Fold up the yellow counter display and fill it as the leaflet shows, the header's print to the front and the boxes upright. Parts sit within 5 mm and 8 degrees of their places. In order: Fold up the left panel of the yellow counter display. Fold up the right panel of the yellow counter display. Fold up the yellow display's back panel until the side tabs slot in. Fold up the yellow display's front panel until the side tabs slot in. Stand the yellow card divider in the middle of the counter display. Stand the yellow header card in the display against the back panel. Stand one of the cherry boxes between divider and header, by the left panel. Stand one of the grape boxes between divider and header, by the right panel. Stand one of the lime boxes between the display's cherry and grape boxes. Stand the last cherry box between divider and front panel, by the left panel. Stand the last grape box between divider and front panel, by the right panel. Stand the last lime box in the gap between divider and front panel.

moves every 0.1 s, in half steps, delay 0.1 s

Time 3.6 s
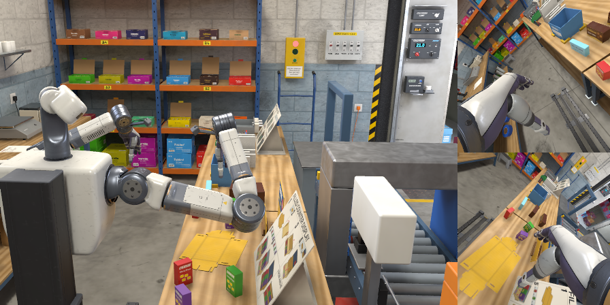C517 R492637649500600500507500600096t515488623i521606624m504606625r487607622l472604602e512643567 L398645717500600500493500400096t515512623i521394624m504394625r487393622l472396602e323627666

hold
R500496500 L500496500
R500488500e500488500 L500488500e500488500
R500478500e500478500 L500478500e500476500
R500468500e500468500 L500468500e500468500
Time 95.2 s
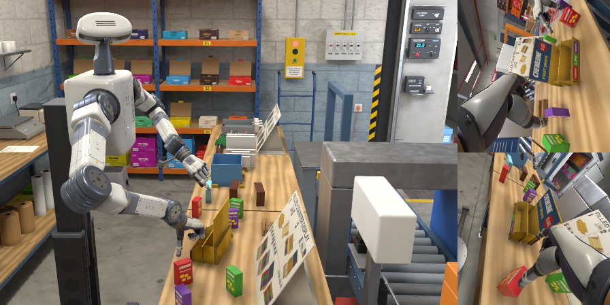C517 R464691607506599509556489582072t515488623i515606623m506544574r490540566l479539560e407607523 L471674705557582500472519594051t515498625i515408626m506456574r490460566l479461560e404602793

L474532567513536484500
L481524546508526489500
L483520534508520491500
L485520536508518491500
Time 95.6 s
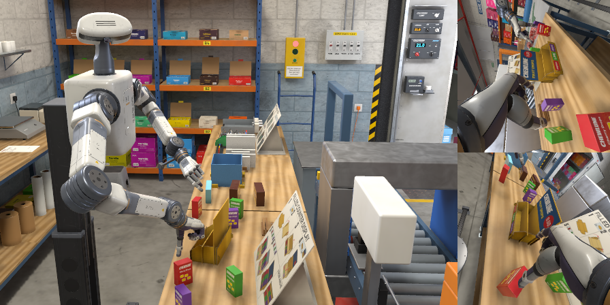C517 R464691607506599509556490582072t515488623i515606623m506544574r490540566l479539560e407607523 L467680716564577493496513599051t515498625i515408626m506456574r490460566l479461560e394598795

L485520541508520491500e443516492
L481524554511526489500
L478530560513532487500
L481532554510528487500
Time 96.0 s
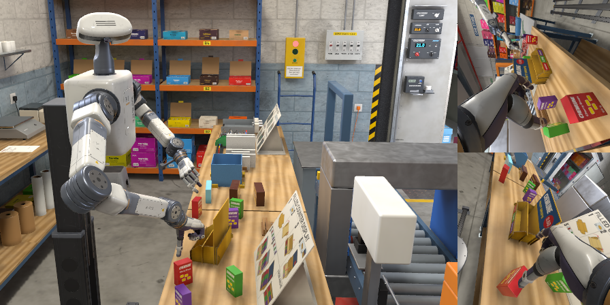C517 R464691607506599509556489582072t515488623i515606623m506544574r490540566l479539560e407607523 L463685726568572486516504599051t515498625i515408626m506456574r490460566l479461560e382601793

L488534538508522489500
L493540521
L499538507
L501524501
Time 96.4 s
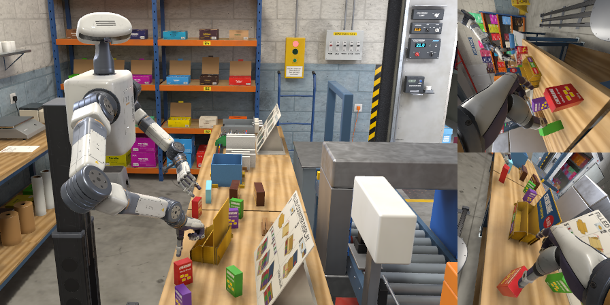C517 R464691607506599509556490582072t515488623i515606623m506544574r490540566l479539560e407607523 L461693732570569481526500597051t515498625i515408626m506456574r490460566l479461560e378607789

hold
L499502501
hold
hold
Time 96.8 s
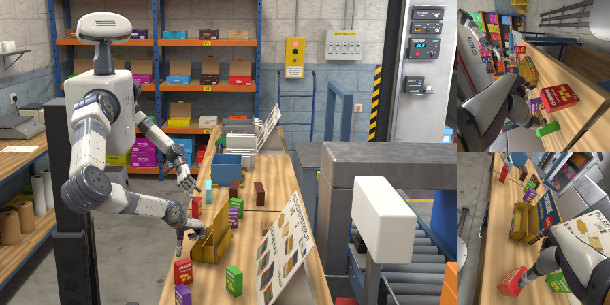C517 R464691607506599509556490582072t515488623i515606623m506544574r490540566l479539560e407607523 L461694732570569482526500597051t515498625i515408626m506456574r490460566l479461560e378608789

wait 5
L500502500i500501500
L500516500t500496500i500504500
L500530500
L501532499i500504500
L500528500t500496500i500504500
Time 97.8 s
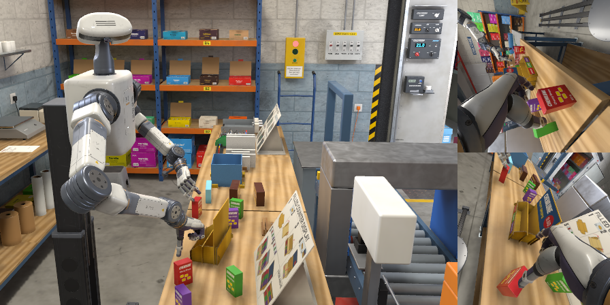C517 R464691607506599509556490582072t515488623i515606623m506544574r490540566l479539560e407607523 L461698732570569482526500597046t515495625i515412626m506456574r490460566l479461560e377613787

L500516500i500504500
Lt500496500i500505500
Lt500497500i500505500
Lt500497500i500505500
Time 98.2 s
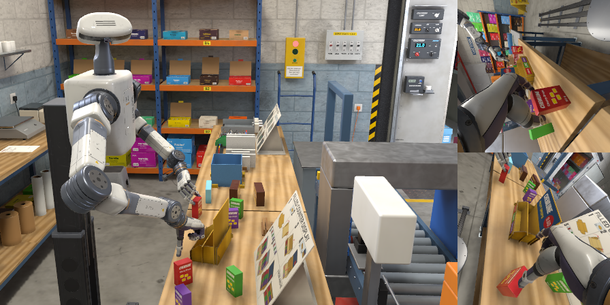C517 R464691607506599509556490582072t515488623i515606623m506544574r490540566l479539560e407607523 L461701732570569481526500597040t515491625i515417626m506456574r490460566l479461560e377614786

Lt500497500i500505500
Lt500497500i500505500
Lt500501500i499500500
Lt500497500i500504500m500500499r500500499l500500499
Lt500492499i500508499m500500497r500500497l500500497
Lt500491499l501500497
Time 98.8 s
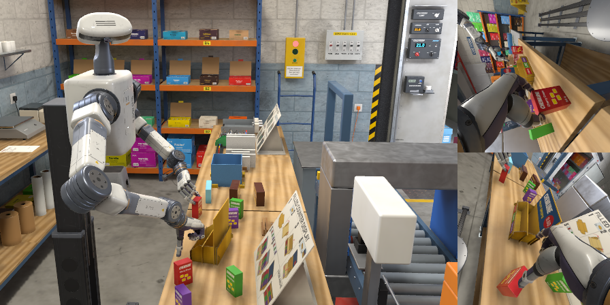C517 R464691607506599509556490582072t515488623i515606623m506544574r490540566l479539560e407607523 L461701732570569482526500597036t515490625i515421626m506456574r490460566l478461559e377614786

Lt500490499i501509499m500500497r500500497
Li501510499m500500497r500500497l501499497
Lm500500497r500500497
Lm500500497r500500497
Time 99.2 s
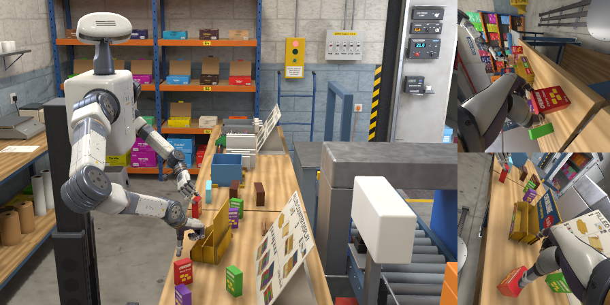C517 R464691607506599509556490582072t515488623i515606623m506544574r490540566l479539560e407607523 L461701732570569482526500597034t515488624i515422625m506456569r490460561l479460555e377614786

Lm500500497r500500497l500500498
hold
Li501509499m500500497r500499497l500500498
R500500497500498500500t500508502i500492502 L500496500
R497498483498490490500t500513502i500489502 L501474493m500500497l500499498
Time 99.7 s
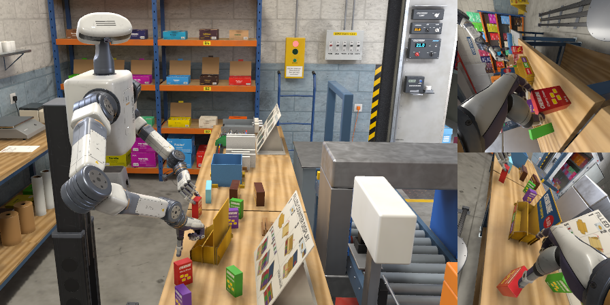C517 R464691607506599509556490582070t515489623i515604624m506544574r490540566l479539560e407606523 L461701732570569482526500597034t515488624i515422626m506456565r490459557l479460552e377614786

R495498468498482479500t500512501 L504448487
R497498466498482479500i500494500 L505450480m500499498r499499499l500499499
R497498472498486484500t500498501i500497501 L507468473
R498498479498488487500t501509501i501484501m500500498r500500498l500500498 L510480470
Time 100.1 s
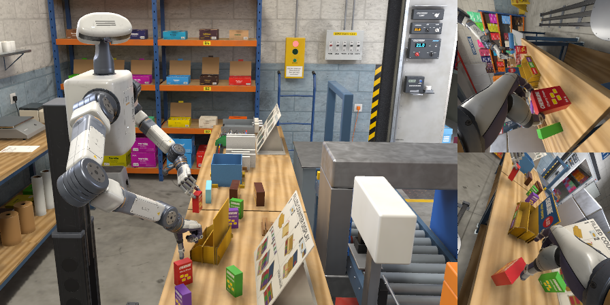C517 R464690600518598509544484589052t515502626i515593625m506544574r490540566l479539560e406600521 L462692728570569482526500597034t515488624i515422626m506455563r490459556l478459551e380607790

R498500479498488487500t500496498i500499500m500499500r500501500l501500500 L510482470r500498499l500499500
R498500482498488487500m500500501r500500501 L511482472
R498500482498490487500t500495498m500500501r500500501l500500501 L510480470
R498500476498488487500t500501499 L511480466
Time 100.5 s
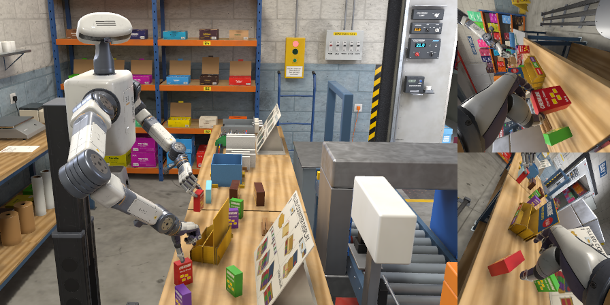C517 R464690596527596509534481592054t515499625i515592626m506543575r490540566l479539560e409593519 L464688721570569482526500597034t515488624i515422626m506455563r490457556l478458551e385605791

R497498466497484483500t500513501i501486500m500500498r500500498l500500499 L514476455e531500502
R495498459498480479500t500502500i500500499m500500499r500500499l501500500 L516472449e533502501
R491500461498480479500i500502500m500500501r500500501 L516470446e542498502
R494500460497480477500m500500501r500500501l500500501e483490495 L516472443e548502499
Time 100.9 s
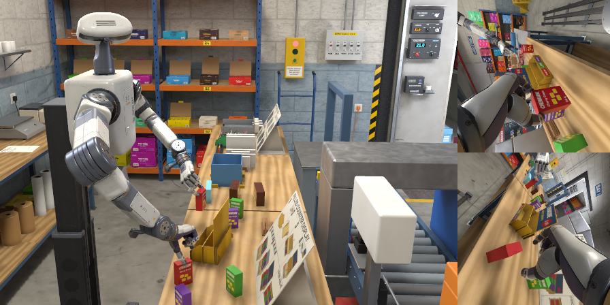C517 R464689589540591513519479596047t515504625i515589625m506543574r490540566l479539559e413585519 L467682711570569482526500597034t515488624i515422626m506455563r490457556l478458551e393605792

R494500460497478477500i500503500e476496493 L518474439e528528488
R494500458497478477500e477496495 L519476435e504558473
R495500453495476473500e479498496 L520480430
R494500441495470465500e476500496 L527488412
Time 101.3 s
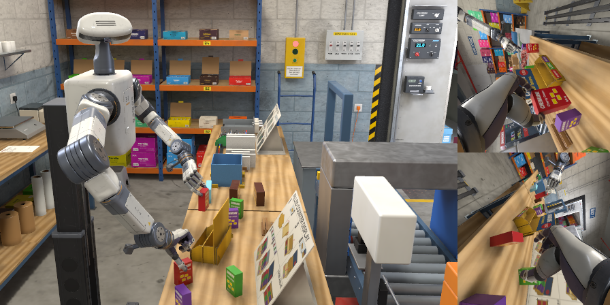C517 R463689579553583518498480598051t516502625i515592625m506543574r490540566l479539560e407584517 L472677697570569481526500597034t515488624i515422626m506455563r490457556l478458551e396616787

R493500432495464462500e480504497 L534494396
R493500427494462460500e490502499 L535500392
R496500427495464459500 L535504395
R498500436497468463500 L534508413
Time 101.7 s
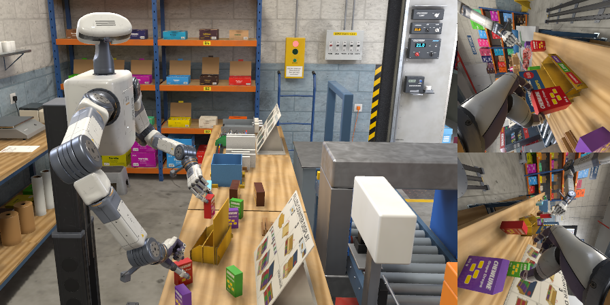C517 R462688565569565532467488594051t516502625i515592625m506543574r490540566l479539560e405585517 L479677674570569482526500597034t515488624i515422626m506455563r490457556l478458551e400639767

R498502448497470469500 L534512433
R498506459495476473500 L536516460
R500516469497482477500 L535516478e529512476
R501528482500490489500 L521510493e518502493
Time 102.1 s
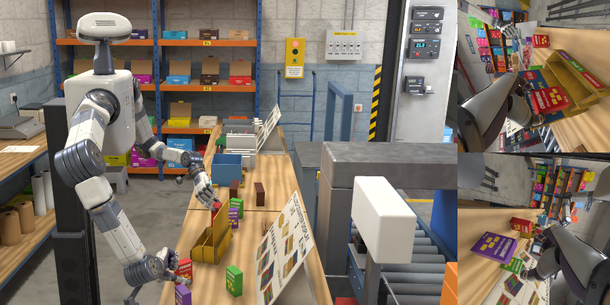C517 R462689555574551544449499586051t516502625i515592625m506543574r490540566l479539560e408589518 L487680664570569482526500597034t515488624i515422626m506455563r490457556l478458551e407646756

R501534490 Le506500500
R499526496
R499512499
hold
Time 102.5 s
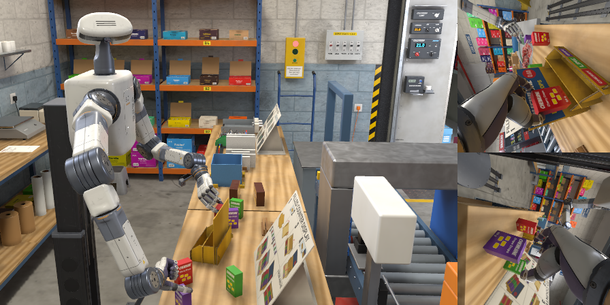C517 R462694554574550546447499585051t516502625i515592625m506543574r490540566l479539560e411593520 L488681664570569482526500597034t515488624i515422626m506455563r490457556l478458551e408646756

hold
hold
R501514499499502499500t500502500i500497500 L500518500
R500530497t500505500i500495500 L500538500
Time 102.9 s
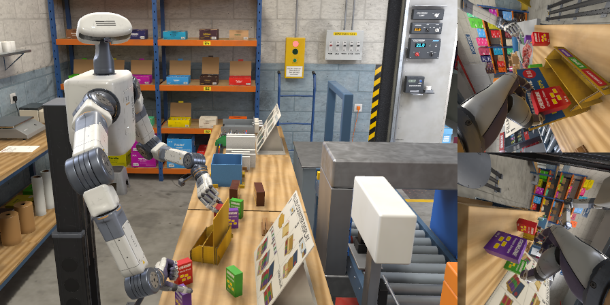C517 R462695554574550545448500585050t515502625i515591625m506543574r490540566l479539560e412594520 L488682664570569482526500597034t515488624i515422626m506455563r490457556l478458551e408646755

R499534499i500495500 L500550500
R500528500t500504500i500495500 L501554501e501502496
R500516500t500504500i500495500 L501554501e504500499
Rt500504500i500495500 L503550503e506500497
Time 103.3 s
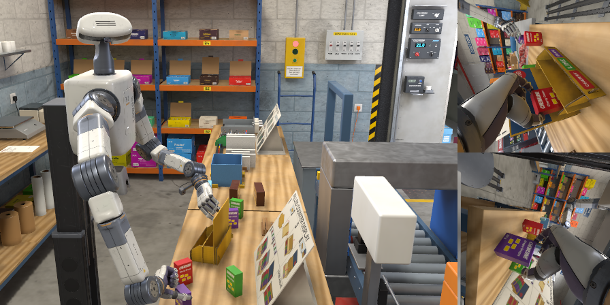C517 R462701554574550545448500586042t515507625i515585625m506543574r490540566l479539560e414599522 L488694664570569482526500597034t515488624i515422626m506455563r490457556l478458551e408647754

Rt500504500i500495500 L500540503e504502496
Rt500503500i500495500 L500530503e503500497
Rt500504500i500495500 L500516500e501500499
Ri500495500 L500504500
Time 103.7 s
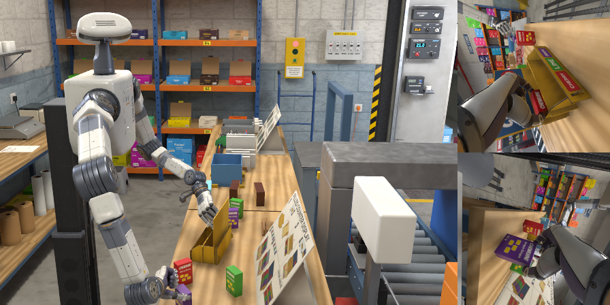C517 R462701554574550545448500586036t515511625i515580625m506543574r490540566l479539560e414599522 L488700664570569482526500597034t515488624i515422626m506455563r490457556l478458551e408647754

Rt500502500i500497500l500500499
Rt500507499i500493499m500500497r500500497l500500498
Rt500508499i501492499l501500497 L500500500
Rt500510499i501491499m500500497r500500497
Ri501491499m500500497r500500497l501501497
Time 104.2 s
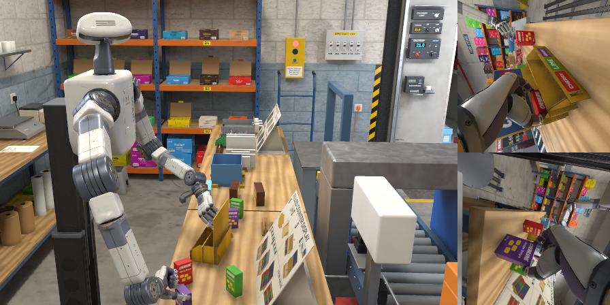C517 R462701554574550545448500586034t515512624i515578625m506544572r490540564l479539558e414599522 L488700664570569482526500597034t515488624i515422626m506455563r490457556l478458551e408647754

Rm500500497r500500497
R500494500m500500497r500500497l500500498 Lt500493500i501507499
R499468504m500500497r500500497l500500498 Lt500498500i500502500
R496440513500504500500 Lt500501500i500499500
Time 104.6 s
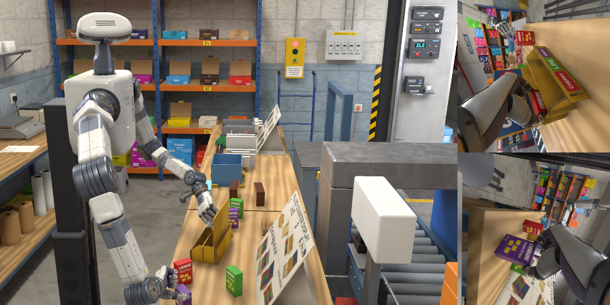C517 R462700554574550545448500586033t515512624i515578625m506544568r490540560l479540555e413596521 L488700664570569482526500597035t515489624i515422625m506455563r490457556l478458551e408647754

R485420536500514500500m500500497r500501497l500501498 Lt500503500i500496500
R474410561500522500500 L496494501t500505500i500495500
R471408578500526500500m500500497l500501498 L486474506499494499500t500512500i500486500m500501505r500502504l501502503
R474416587501526499500m500501498r499501499 L478456514494490500500t500509500i500489500m500501506r500501504l500501503
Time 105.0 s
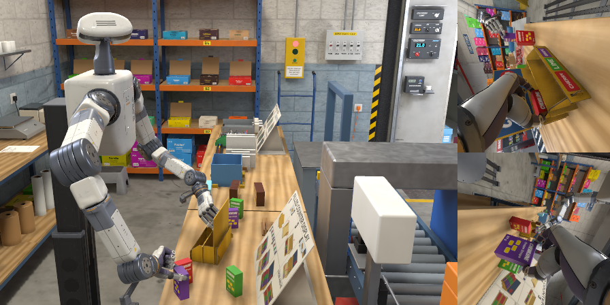C517 R459683563579550535459501591033t515512624i515578625m506544565r490541558l479541553e397581516 L488699665570569482525500597041t515493624i515418626m506455563r490457556l478458551e406647754

R486436598501528499500 L475460531482492502500t500504500m500500506r500502507l500501504
R497458606503526500500 L479470547469496503500m500500506r500500504l500501502e513436590
R503480589501520501500m500501499r500501499l500501499 L491484552472494503500m500500506r500500504l501503504e534426591
R506494559500512500500 L503494548482492502500r500500502l501502503e531440563
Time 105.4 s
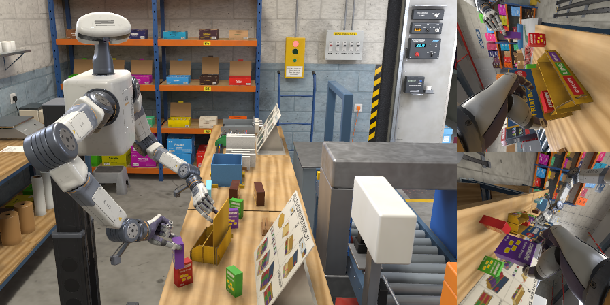C517 R456671583585550519478500598034t515512624i515578625m506545563r490541557l478541552e393577515 L482691672570567475520515597052t515499624i515408626m506456571r490459562l478460555e406637768

R506500542500508500500 L505498538489490500500r500500502l501501503e525452544
R503500537501508499500 L503500537493490499500e490480521
R503500540501510499500 L502500538492490500500r500501501e448512499
R503500542500510500500 L500498537490490499500r500501501l500499501e431524488
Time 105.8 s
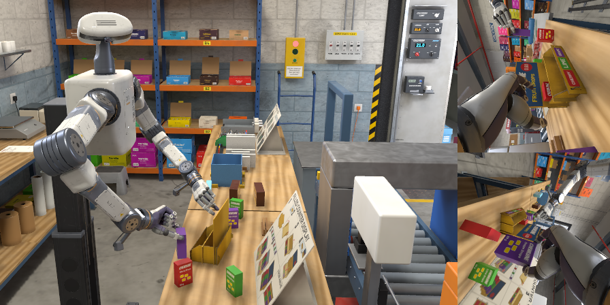C517 R458671592586550513485500599034t515512624i515578625m506545562r490542556l478542551e398582516 L484691680572565475513523596052t515499624i515408626m506456574r490459565l479462558e403633773

R508498558500512500500 L503496542496482499500e460498506
R512498576501516499500e561552515 L506496545503470500500r500500501
R517500586500518500500 L509496542507464501500
R523506597499522501500 L513494544511458503500e560446536
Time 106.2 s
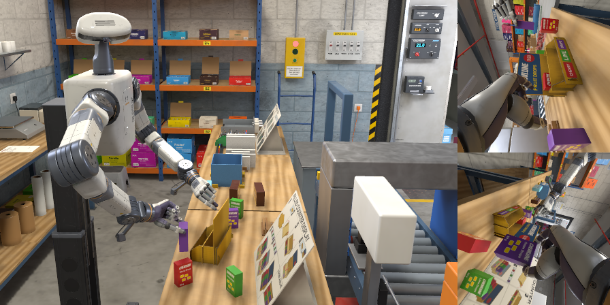C517 R459670606587549504496500600034t515512624i515578625m506545562r490542556l478542551e410593519 L484690690575564486497525597052t515499624i515408626m506456574r490460566l479461559e404627779

R527512607499526501500 L515494545516452507500e545468516
R537520608499526499500 L515498542520450511500
R548528597499526499500 L519498541520450511500
R555530578500524500500 L525496544517450511500
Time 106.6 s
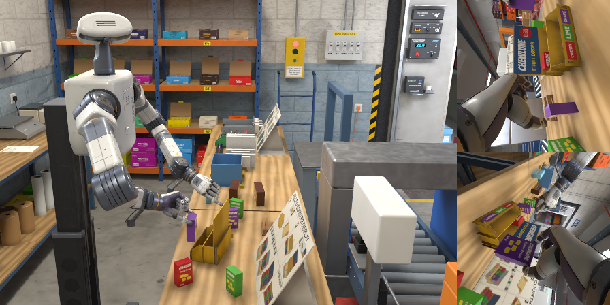C517 R466674627586549488514500599034t515512624i515578625m506545562r490542556l478542551e430616537 L488689700571568520463512592052t515499624i515408626m506456574r490459566l479461559e412623780

R556530557501518501500 L532496548514448511500
R551528528500510500500 L545492555511448508500
R545522505500504500500 L553492563507448504500
R528514497 L556492566501452501500
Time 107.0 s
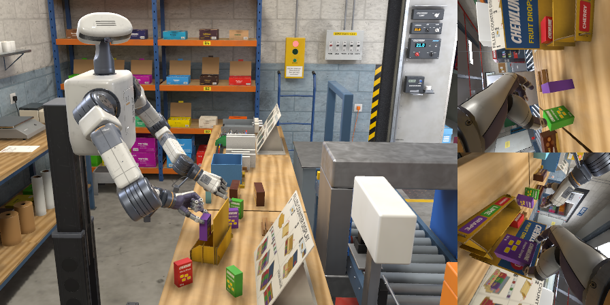C517 R478680637584549478525501597034t515512624i515578625m506545562r490542556l478542551e437623548 L495688713552569550431501572052t515499624i515408626m506456574r490459566l479461559e416628775

R511504497 L553494560500456500500e524510481
L544500549500462500500e524510481
L534508539500470497500
L523522525500482497500
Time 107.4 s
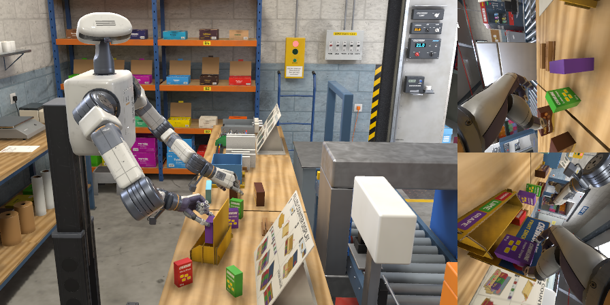C517 R480681637584550478525500597034t515512624i515578625m506545562r490542556l478542551e437623548 L505688725534569563412500547052t515499624i515408626m506456574r490459566l479461559e421630771

L510532513500494500500
L504526504
L501512501
L500504500
